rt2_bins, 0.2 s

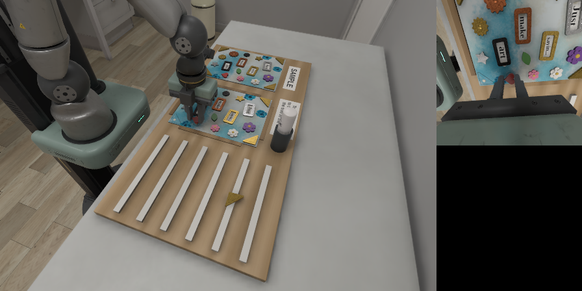R 379 70 48, 0 0 -100, 100 0 0, 22. Camera 592 -349 503, -21 59 -78, 94 34 1

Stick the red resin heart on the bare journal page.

0 128 128 122 128 128 128 217
